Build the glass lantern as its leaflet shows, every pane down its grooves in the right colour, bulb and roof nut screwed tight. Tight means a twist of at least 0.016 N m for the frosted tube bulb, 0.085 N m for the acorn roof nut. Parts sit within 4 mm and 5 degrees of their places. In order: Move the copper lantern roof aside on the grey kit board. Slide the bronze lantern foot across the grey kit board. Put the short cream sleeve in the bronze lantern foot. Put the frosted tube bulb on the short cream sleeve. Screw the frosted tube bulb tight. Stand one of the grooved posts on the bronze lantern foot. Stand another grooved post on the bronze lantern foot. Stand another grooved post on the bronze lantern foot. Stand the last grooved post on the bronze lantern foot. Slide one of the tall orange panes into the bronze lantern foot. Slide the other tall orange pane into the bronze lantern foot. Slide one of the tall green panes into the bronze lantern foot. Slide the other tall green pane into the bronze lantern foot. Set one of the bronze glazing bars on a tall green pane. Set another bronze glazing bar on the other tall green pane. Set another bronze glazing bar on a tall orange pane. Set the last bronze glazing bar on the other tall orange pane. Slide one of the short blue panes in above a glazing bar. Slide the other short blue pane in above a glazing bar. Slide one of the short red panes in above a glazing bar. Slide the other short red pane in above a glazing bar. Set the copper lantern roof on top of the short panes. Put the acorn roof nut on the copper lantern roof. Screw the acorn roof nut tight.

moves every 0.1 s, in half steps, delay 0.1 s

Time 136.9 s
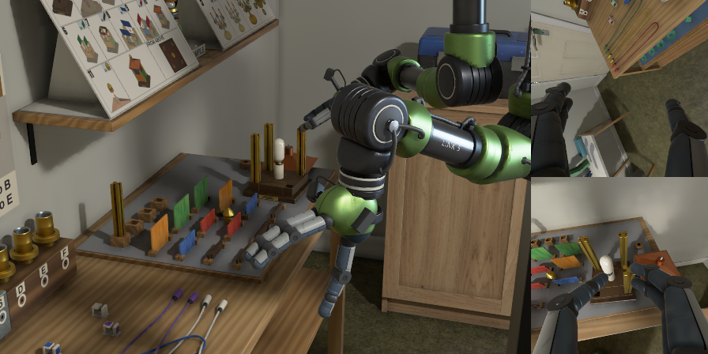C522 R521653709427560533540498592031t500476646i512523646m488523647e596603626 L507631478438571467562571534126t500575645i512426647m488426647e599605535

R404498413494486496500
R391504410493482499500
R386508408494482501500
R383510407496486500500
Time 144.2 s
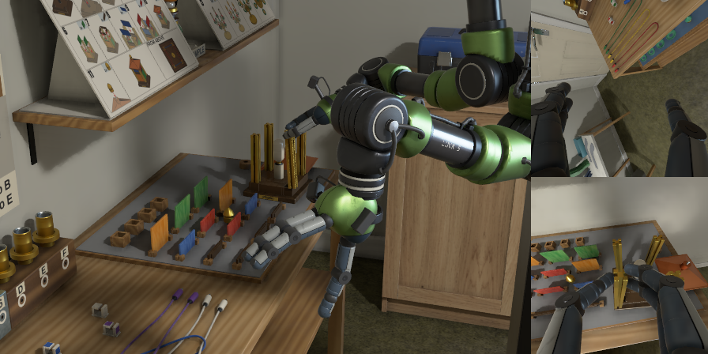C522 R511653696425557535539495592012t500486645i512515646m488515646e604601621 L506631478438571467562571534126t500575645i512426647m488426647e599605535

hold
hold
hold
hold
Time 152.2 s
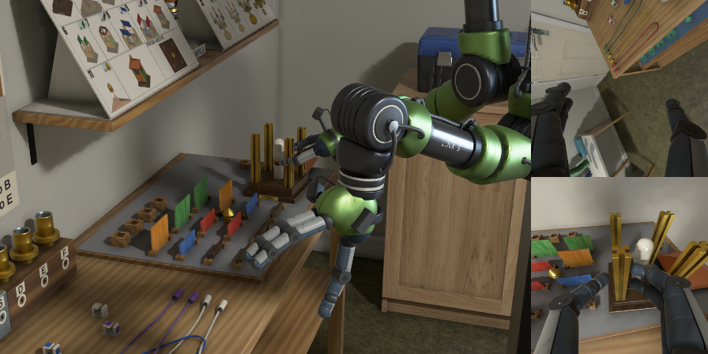C522 R511669695421547540541491591028t500477646i512522646m488522647e602602623 L506631478438571467562571534126t500575645i512426647m488426647e599605535

R510486498
R521472493t500503500i500499500m500498500
R530462485499494498500t500505500i500495500m500495500
R533462475500486496500
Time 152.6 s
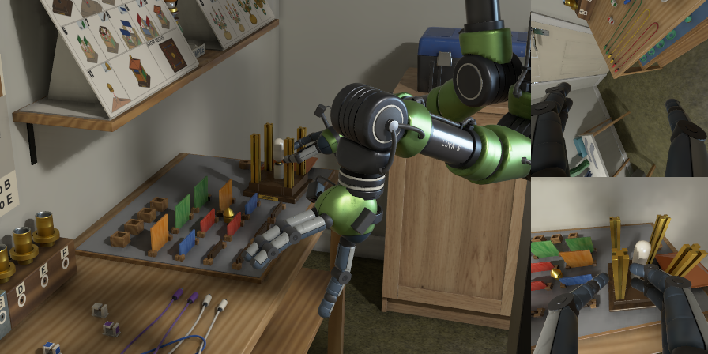C522 R513666695421547540541491591027t500478646i512522646m488522647e603602621 L506631478438571467562571534126t500575645i512426647m488426647e599605535

R526472458504466489500t500502500i500499500m500499500
R513486440510446483500t500505498i500497499m500497499
R495498433515426474500t500501500i500499500m500499500
R473508431521412469500i500498500
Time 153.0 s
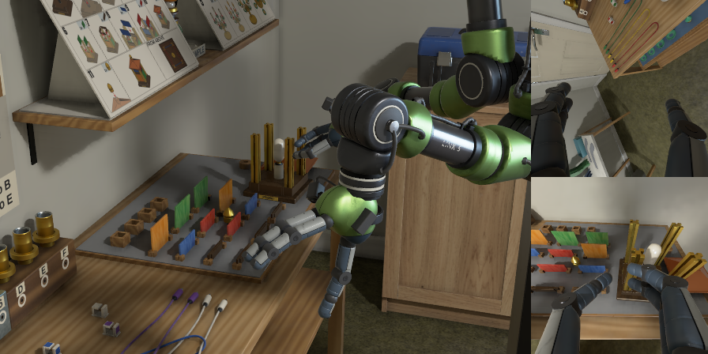C522 R517662686418552525520486597019t500482645i512518646m488518646e603601618 L507631478438571467562571534126t500575645i512426647m488426647e599605535

R449516437529400466500 L501498502
R431520441537388464500
R416522442546380469500
R408522444551376476500
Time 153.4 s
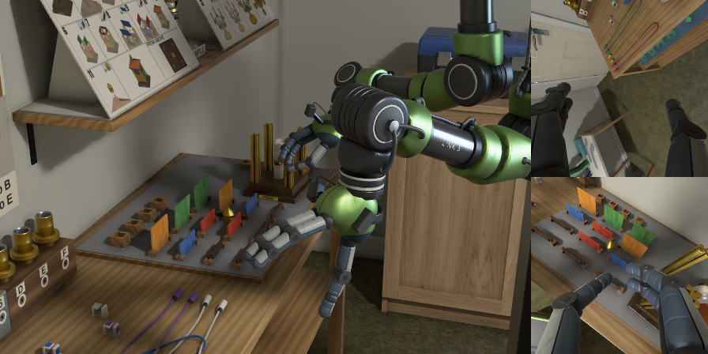C522 R508665675426566489461471587018t500482646i512517646m488518647e600604631 L507631478438571467562571534126t500575645i512426647m488426647e599605535

R406522443550374485500
R406520443549372492500
R410514443546372495500
R413510444544370496500
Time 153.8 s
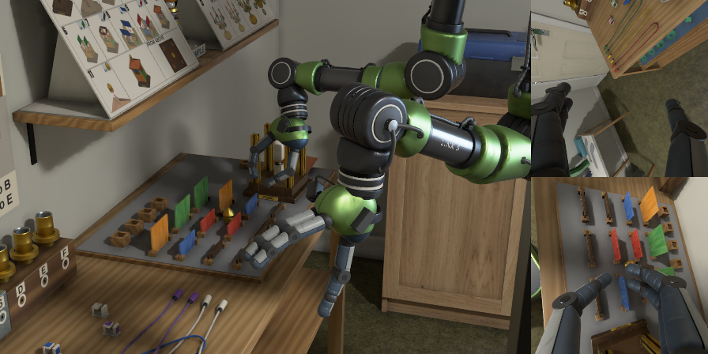C522 R493670665451579464413458527018t500482646i512517646m488517647e583605648 L506631478438571467562571534126t500575645i512426647m488426647e599605535

R415504443542370497500
R417502444542370497500
R419498443543372499500
R422498445543372503500
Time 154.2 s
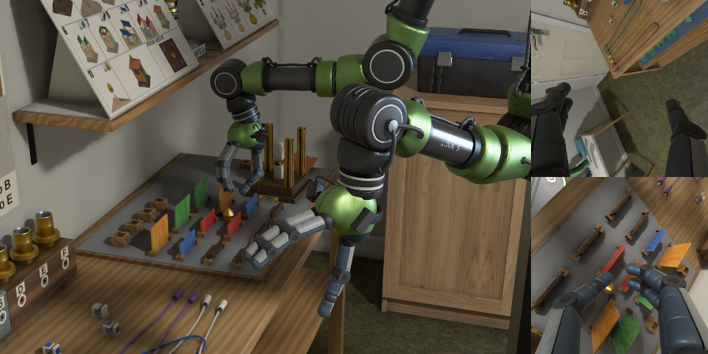C522 R479672656483590460422463450018t500482646i512517646m488518647e560601652 L506631478438571467562571534126t500575645i512426647m488426647e599605535

R423496444539370509500
R424496446535368511500
R425496447532368513500
R425498447528368514500
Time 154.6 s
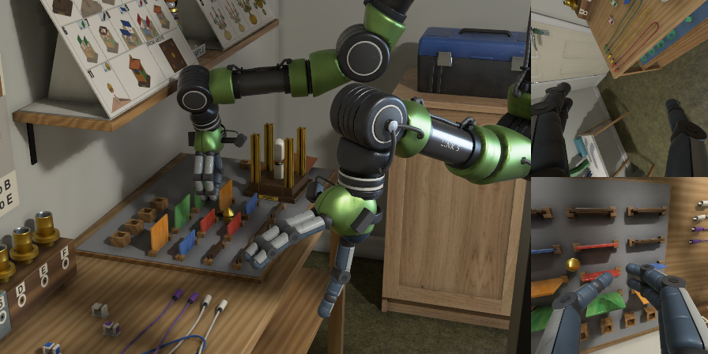C522 R466672647505597476482478404018t500482646i512517646m488518647e546595645 L506631478438571467562571534126t500575645i512426647m488426647e599605535

R425500447523368518500
R426500449519368520500
R427502451516370521500
R428506455510372522500
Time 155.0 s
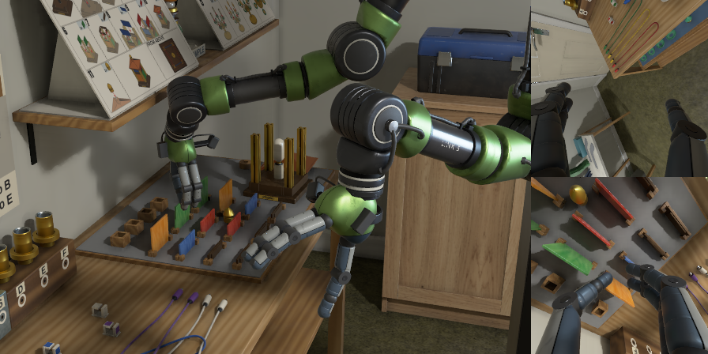C522 R453672638507600495556492418018t500482646i512517646m488518647e542592638 L506631478438571467562571534126t500575645i512426647m488426647e599605535

R436510462503392516500
R448516477500420511500
R467514488498452505500
R483510496
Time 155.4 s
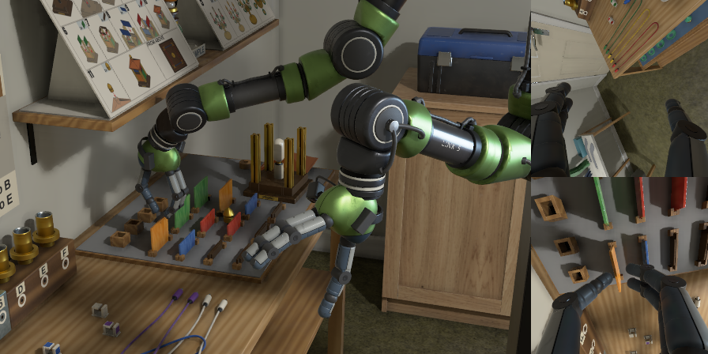C522 R442674632501600502593500464018t500482646i512517646m488518647e540591637 L506631478438571467562571534126t500575645i512426647m488426647e599605535

hold
hold
hold
hold
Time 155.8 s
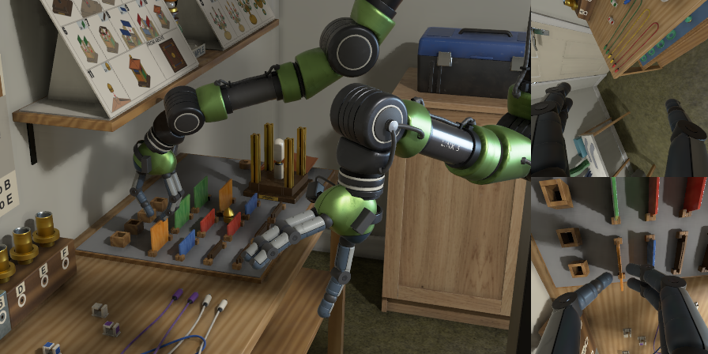C522 R440675632500600500595500470018t500482646i512517646m488518647e538590637 L506631478438571467562571534126t500575645i512426647m488426647e599605535

hold
R503516501
R503530501t500505500i500496500m500496500
R503540501t500506500m500495500
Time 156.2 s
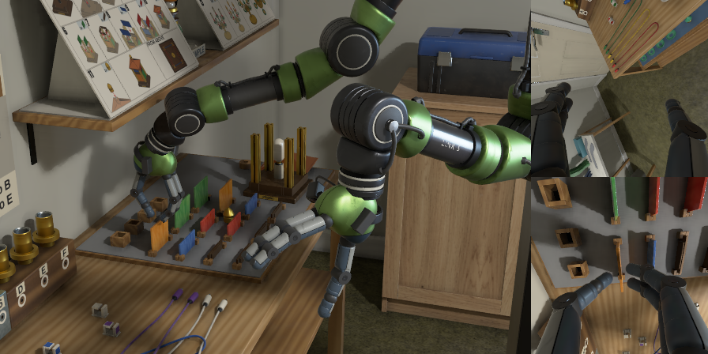C522 R441676632500600500595500469018t500482646i512517646m488517647e538590637 L506631478438571467562571534126t500575645i512426647m488426647e599605535

R503536501i500496500m500495500
R503526501t500506500i500495500m500495500
Rt500506500m500495500
Rt500506500i500495500m500495500
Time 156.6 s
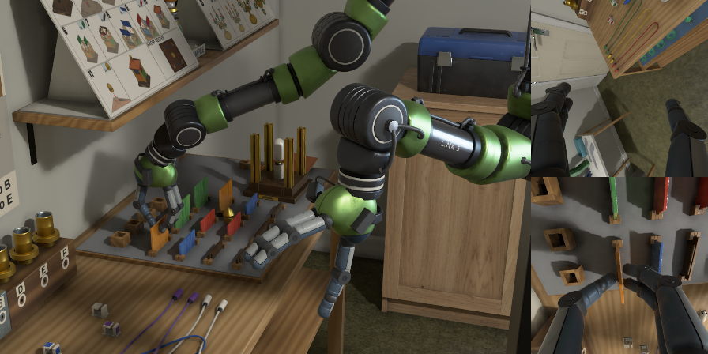C522 R440682632500600500595500469006t500489646i512512646m488512647e534587637 L506631478438571467562571534126t500575645i512426647m488426647e599605535

Rt500505500i500495500m500495500
Rt500501500i500498500m500499500
Rt500504498i500498499m500497499
Rt500508496i500496498m500495497
Rt500510495i500494497m500493497
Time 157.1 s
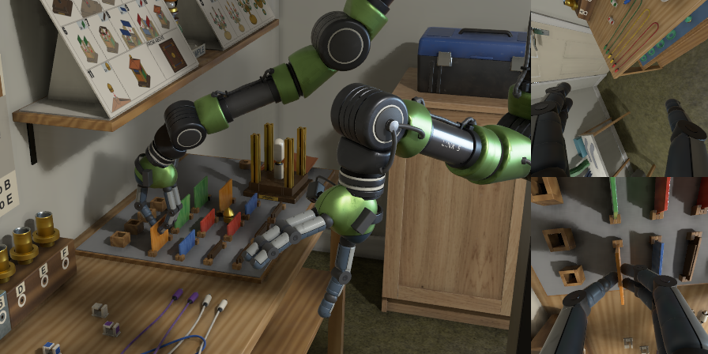C522 R440682632500600500595500469001t500491647i512510647m488510647e534587637 L506631478438571467562571534126t500575645i512426647m488426647e599605535

hold
Rt500509496i500493497m500492497
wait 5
R503496501
hold
hold
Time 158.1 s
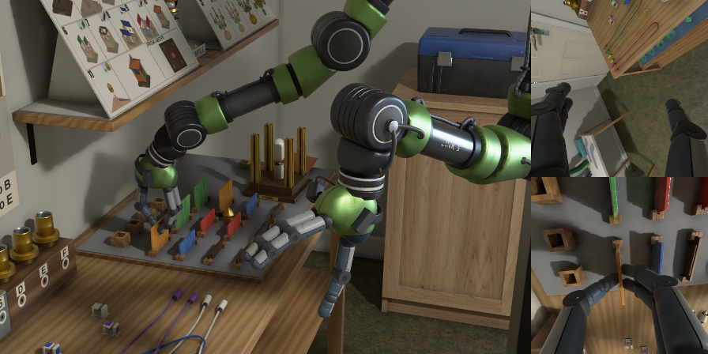C522 R440682632500600500595500469000t500493645i512509646m488509647e534587637 L506631478438571467562571534126t500575645i512426647m488426647e599605535

hold
R503480501
R504462505
R514448513499506503500
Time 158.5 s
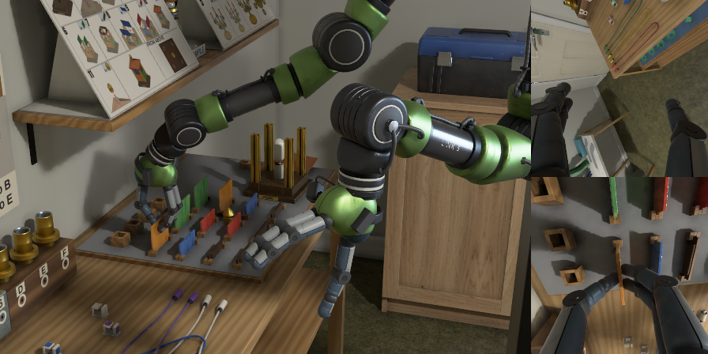C522 R440681632500600500595500469000t500493645i512509646m488509647e534587637 L506631478438571467562571534126t500575645i512426647m488426647e599605535

R528444529499514503500
R549444553499528503500
R566444576498540501500
R578444595496550502500
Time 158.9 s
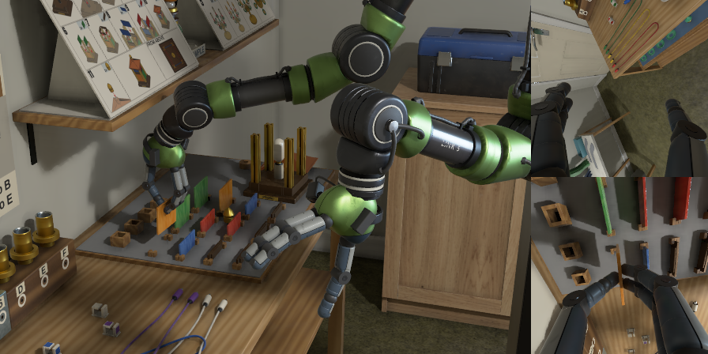C522 R445672638499600500592501460000t500493645i512509646m488509647e544594639 L506631478438571467562571534126t500575645i512426647m488426647e599605535

R585444605496556500500
R589446610496558500500
R590446613495560498500
R590446613495560498500
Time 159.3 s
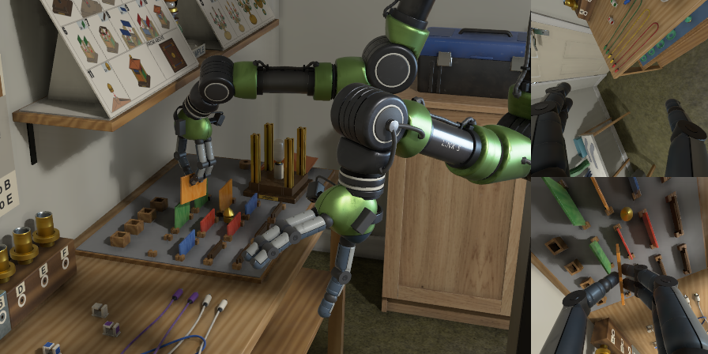C522 R459662655497600497575500433000t500493645i512509646m488509647e559600644 L506631478438571467562571534126t500575645i512426647m488426647e599605535

R589446614495562498500
R588446612496562500500
R588446612496562500500
R590446613494560501500
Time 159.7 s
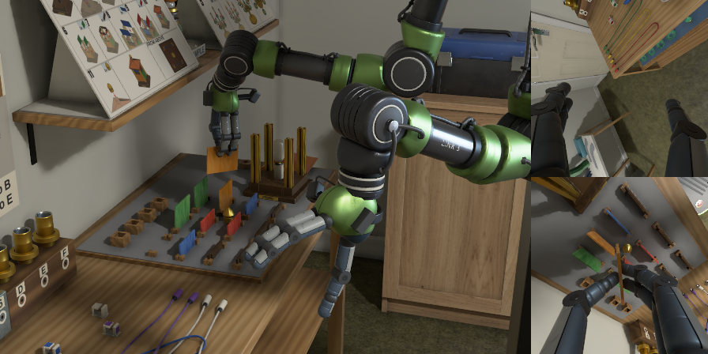C522 R474653674496600495547497412000t500493645i512509646m488509647e569603647 L506631478438571467562571534126t500575645i512426647m488426647e599605535

R589446614496560502500
R590448613496560502500
R589450614496562502500
R587458617498562501500
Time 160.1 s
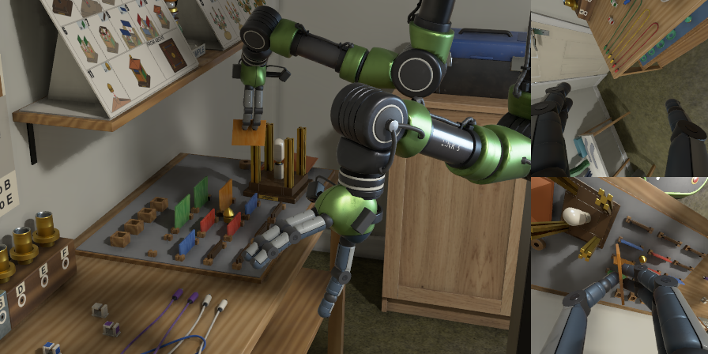C522 R489644692492599493514495401000t500493645i512509646m488509647e575604649 L506631478438571467562571534126t500575645i512426647m488426647e599605535

R586464618500562500500
R579476612500558500500
R570488602501552497500
R554504579501540497500
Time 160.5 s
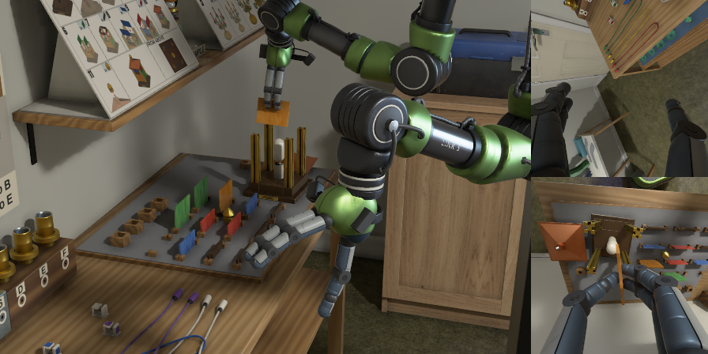C522 R503639711489599495479493402000t500493645i512509646m488509647e576604652 L506631478438571467562571534126t500575645i512426647m488426647e599605535

R537514556501528497500
R522512530
hold
hold
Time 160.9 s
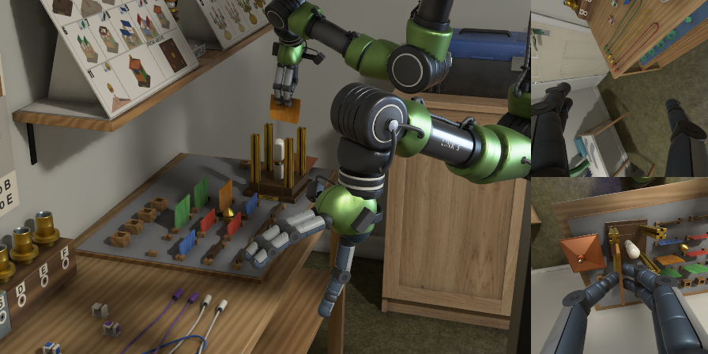C522 R509641720490599497464494407000t500493645i512509646m488509647e576604655 L506631478438571467562571534126t500575645i512426647m488426647e599605535

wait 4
R502500499
hold
hold
hold
R502504499503502501500
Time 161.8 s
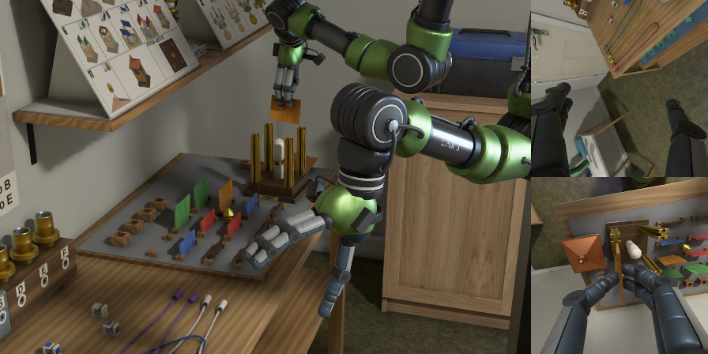C522 R509641720490599497464494407000t500493645i512509646m488509647e576604655 L506631478438571467562571534126t500575645i512426647m488426647e599605535

R503508501
R502510499502500499500
R502508499
R504508498
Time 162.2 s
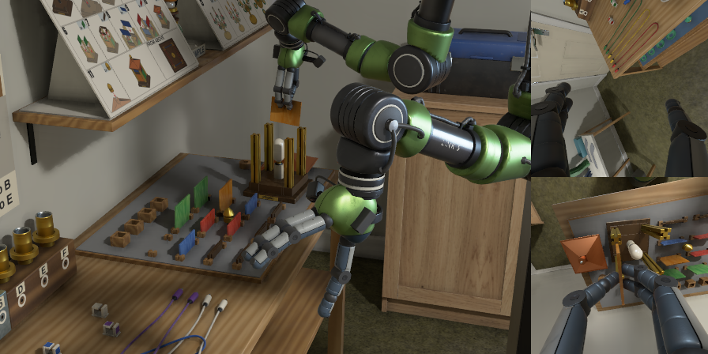C522 R509643720490599499464495407000t500493645i512509646m488509647e576604654 L506631478438571467562571534126t500575645i512426647m488426647e599605535

R506508499
R506508499
R504510498499500498500
R496510502496500491500
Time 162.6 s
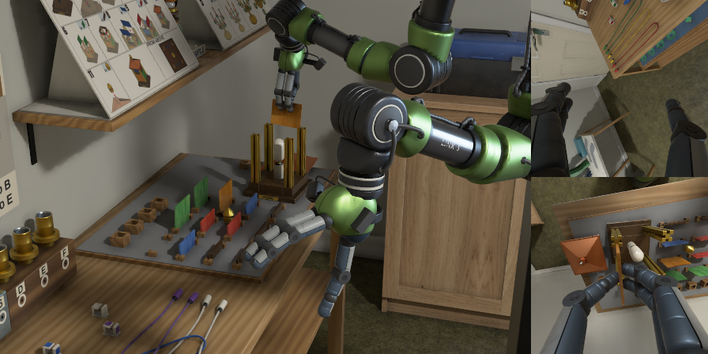C522 R509644720490600499464495407000t500493645i512509646m488509647e577604654 L506631478438571467562571534126t500575645i512426647m488426647e599605535

R491510504495500485500
R491506504496500486500
hold
hold
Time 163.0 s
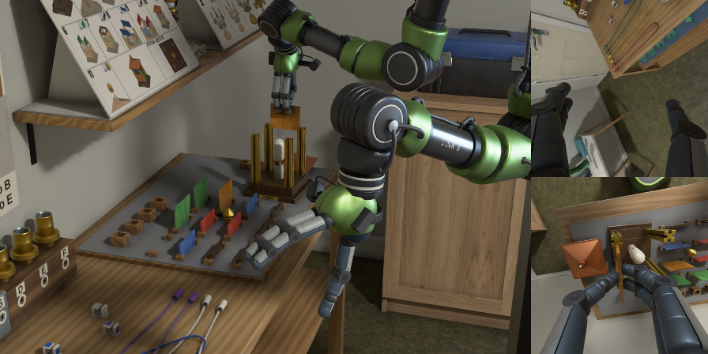C522 R508646721497600496464496407000t500493645i512509646m488509647e573603656 L506631478438571467562571534126t500575645i512426647m488426647e599605535

hold
hold
R502504499496500502500
R503512501493500503500
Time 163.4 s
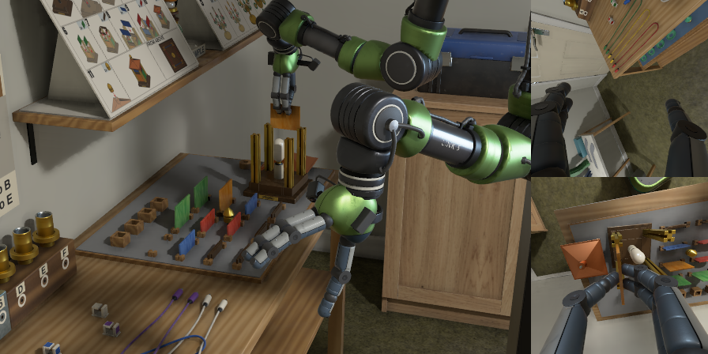C522 R508646721498600496464496407000t500493645i512509646m488509647e572603657 L506631478438571467562571534126t500575645i512426647m488426647e599605535

R502524504487500506500
R503534503482500508500
R503546503474500509500
R504556505468500512500
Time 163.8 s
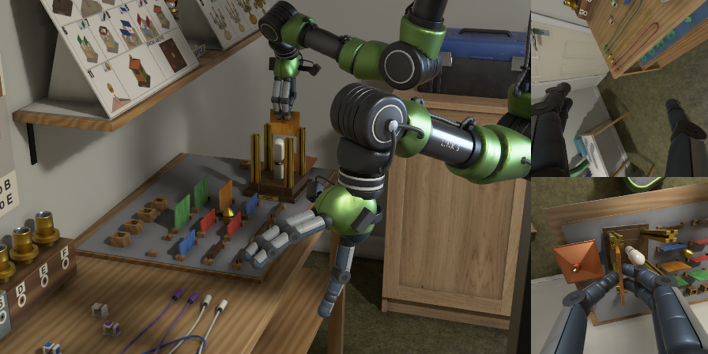C522 R508651721495599488464487408000t500493645i512509646m488509647e572603658 L506631478438571467562571534126t500575645i512426647m488426647e599605535

R504564505462500514500t500508497i500492497
R504570505461500517500
R504570505461500517500
R504566505465500515500t500507497m500491496
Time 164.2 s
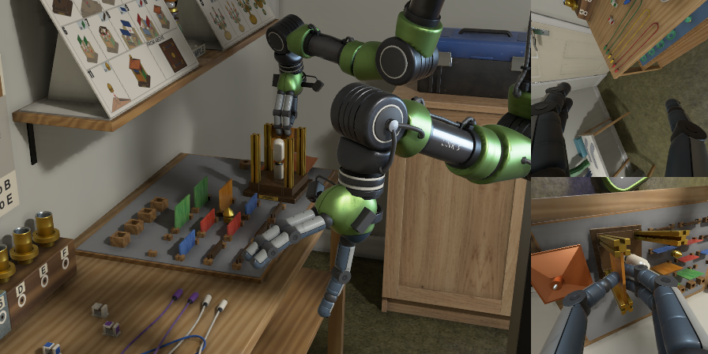C522 R508662721487594467466465413000t500493645i512510647m488510647e571602663 L506631478438571467562571534126t500575645i512426647m488426647e599605535

R503558503472502512500
R503548501482502508500
R502536499
R502524499t500505498i500493497m500492497
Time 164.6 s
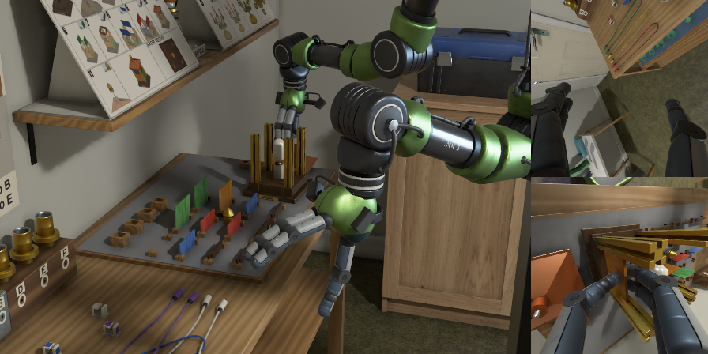C522 R508672722482586453468450420000t500493645i512510647m488510647e569600669 L506631478438571467562571534126t500575645i512426647m488426647e599605535

R504514498t500502500i500498499m500497499
Rt500499500i500501500m500501500
R502502499t500498500i500502500m500502500
Rt500496500i500503500m500503500
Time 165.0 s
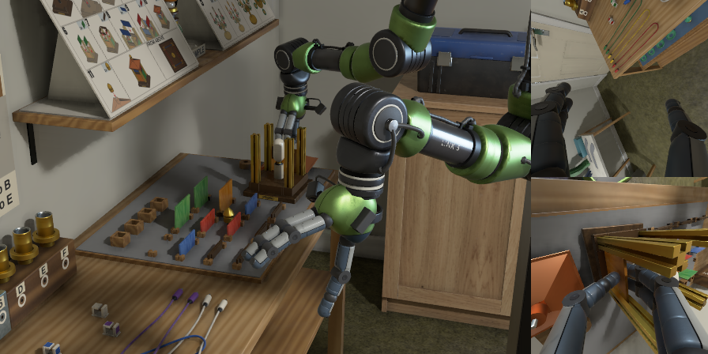C522 R508674722481586453468449420002t500492645i512512648m488512648e568599670 L506631478438571467562571534126t500575645i512426647m488426647e599605535

Rt500495500i500504499m500504499
Rt500492500i500504499m500504499
Rt500494500i500502499m500502499
hold
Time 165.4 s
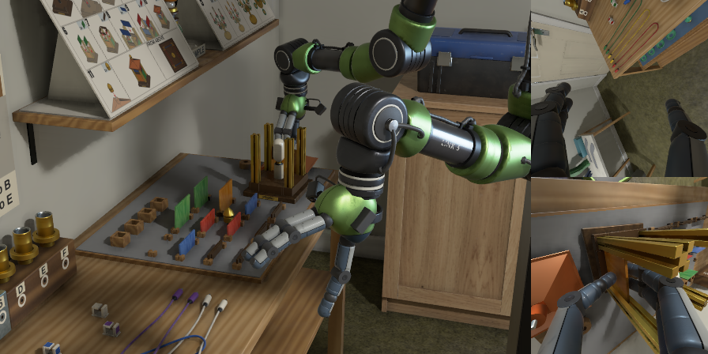C522 R508674722481586453468449420012t500486645i512516647m488516647e568599670 L506631478438571467562571534126t500575645i512426647m488426647e599605535

R502488499t500499500i500499500m500499500
R501470497
R504448498506500498500
R502432499517500495500
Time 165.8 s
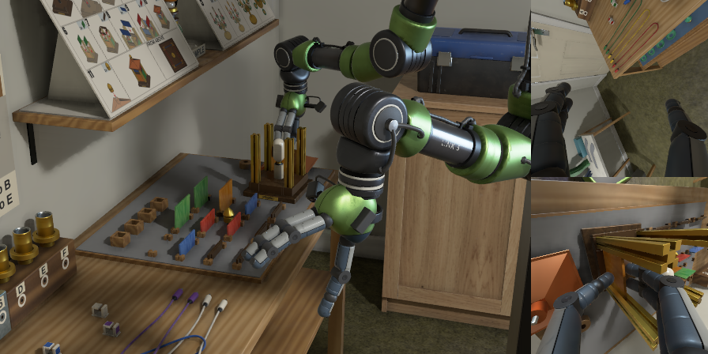C522 R508672722481586453468449420014t500484645i512515647m488515647e568600669 L506631478438571467562571534126t500575645i512426647m488426647e599605535

R504420500530500489500
R503410501539500485500
R501412497543498484500t500498500i500502500m500502500
R499426492539494485500
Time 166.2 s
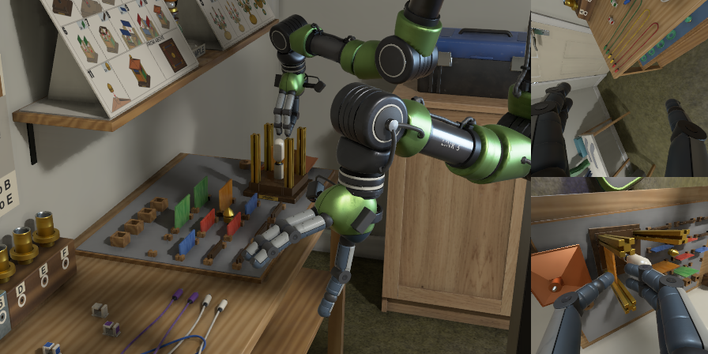C522 R509659723487594469466466413014t500484645i512515647m488515647e571601664 L506631478438571467562571534126t500575645i512426647m488426647e599605535

R490450472530482489500
R479472446523466492500
R468494416515446495500
R456508388512430497500
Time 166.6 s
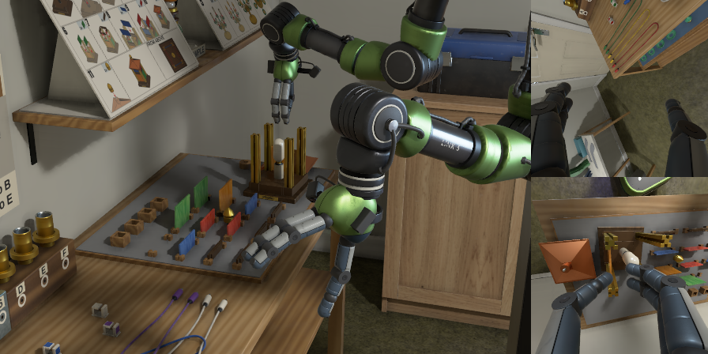C522 R506651717496599485476484404018t500482645i512517647m488517647e573603658 L506631478438571467562571534126t500575645i512426647m488426647e599605535

R451520371509418501500
R449530361507412501500
R449536361505408502500
R448542365503406503500
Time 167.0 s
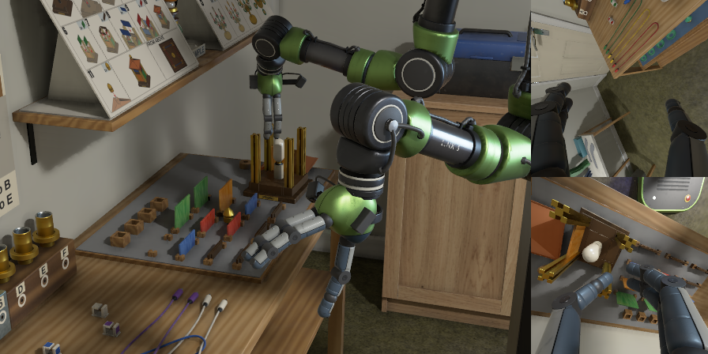C522 R498654696503600491522490403018t500482645i512517647m488517647e578605650 L506631478438571467562571534126t500575645i512426647m488426647e599605535

R446544369502406504500
R445546373502406504500
R444546376502408504500
R447546381500410504500
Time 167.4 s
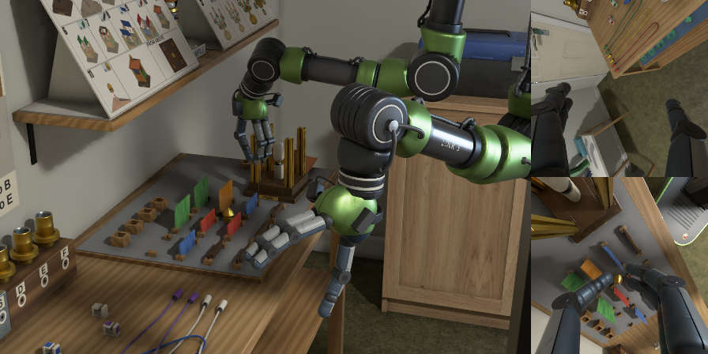C522 R488662674506600496570492429018t500482645i512517647m488517647e582605646 L506631478438571467562571534126t500575645i512426647m488426647e599605535

R452540394500420504500
R462532412498434505500
R474522439498454505500
hold
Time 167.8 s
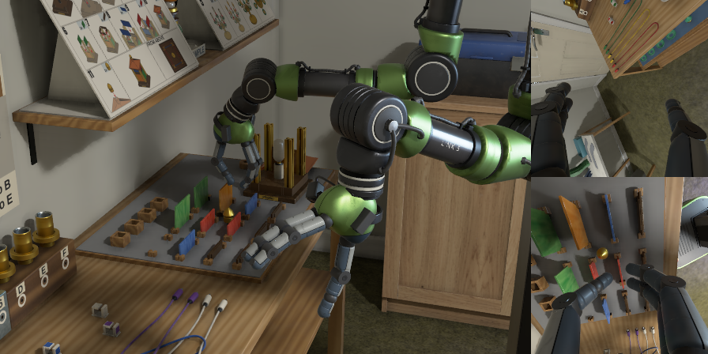C522 R481668657506600499594494466018t500482645i512517647m488517647e580605645 L506631478438571467562571534126t500575645i512426647m488426647e599605535

R494504487
hold
R502500499
hold
hold
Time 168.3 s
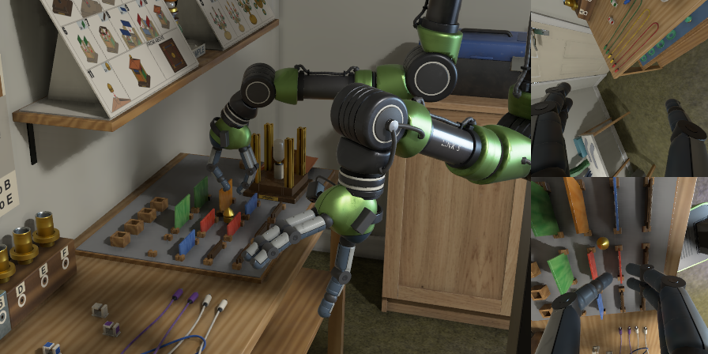C522 R479670654505600499596495473018t500482645i512517647m488517647e579605645 L506631478438571467562571534126t500575645i512426647m488426647e599605535

hold
B501496499
B505484497
B510469494
B513459492
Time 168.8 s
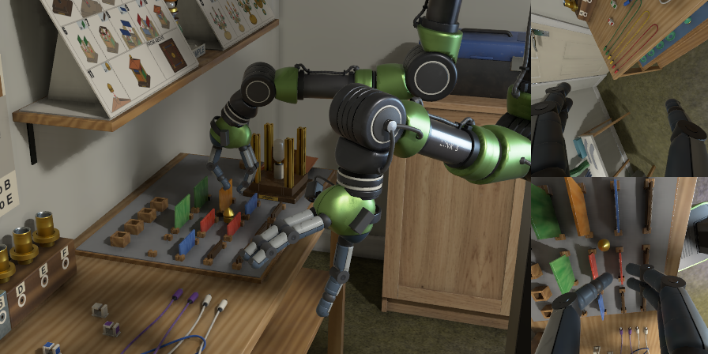C522 R479669657505600499596495472018t500482645i512517647m488517647e579605648 L505632480438571467562570534126t500575645i512426647m488426647e598605538

B514456491
B512461492
B508473495
hold
